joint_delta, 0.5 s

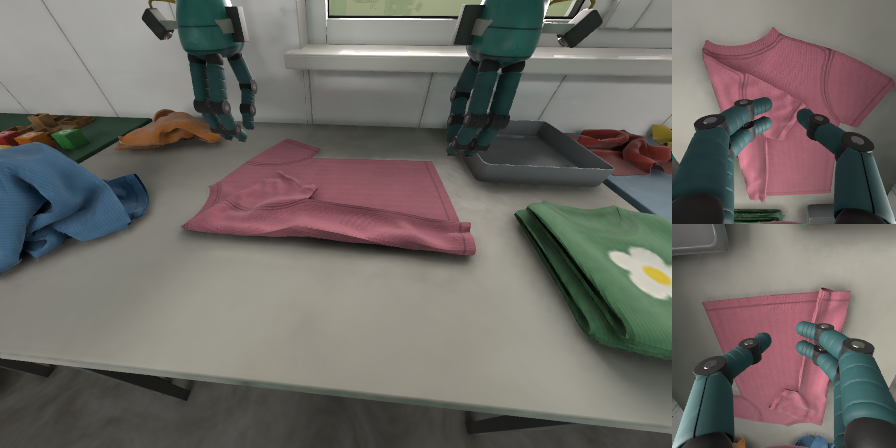R joints 95 49 -89 87 96 -74 -122, 507 -136 898, -1 1 -100, -100 1 1, 26, tips 0 -22 146, 12 21 147, -12 21 147. L joints 76 48 -59 83 -101 92 41, 530 187 896, -1 0 -100, 99 -12 -1, 26, tips 0 22 146, 12 -20 147, -12 -21 147. Torso joints 478. Base. Head 5 45. Camera 189 7 1033, 70 6 -71, 9 -100 0

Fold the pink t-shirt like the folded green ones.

R511465522369524460407502t500499500i500501500m500501500 L561447494338505509373502t500500500i500499500m500499500 B500500500 E500500
